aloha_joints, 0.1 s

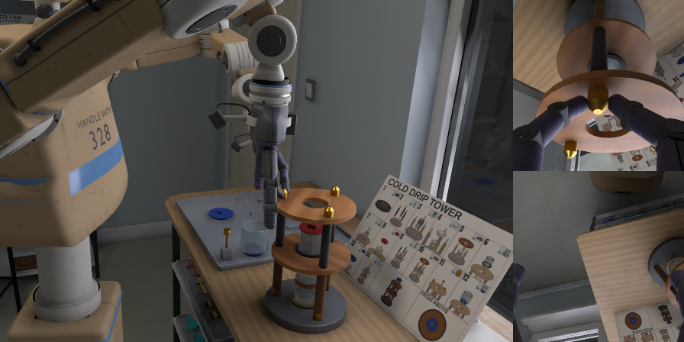R joints 125 22 -103 104 -83 31 79, 365 -185 410, 0 0 -100, 0 100 0, 126, tips 0 -74 146, 0 74 147. L joints 103 28 -103 109 -64 -10 52, 450 139 298, 35 -22 -91, 48 88 -2, 16, tips 0 16 147, 0 -16 147. Torso joints 662. Base. Camera 274 -857 687, 11 94 -33, 99 -10 5
[1.804, 0.493, -1.798, 1.903, -1.114, -0.170, 0.901, 0.12, 0.000, 0.016, 0.147, 0.000, -0.016, 0.147, 2.184, 0.387, -1.795, 1.807, -1.457, 0.549, 1.387, 1.00, 0.000, -0.074, 0.146, 0.000, 0.074, 0.147, 0.662, 0.000, 0.000, 0.000]

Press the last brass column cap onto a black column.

[1.790, 0.489, -1.804, 1.899, -1.107, -0.183, 0.898, 0.01, 0.000, 0.013, 0.146, 0.000, -0.012, 0.147, 2.184, 0.388, -1.795, 1.808, -1.458, 0.550, 1.388, 1.00, 0.000, -0.074, 0.146, 0.000, 0.074, 0.147, 0.662, 0.000, 0.000, 0.000]
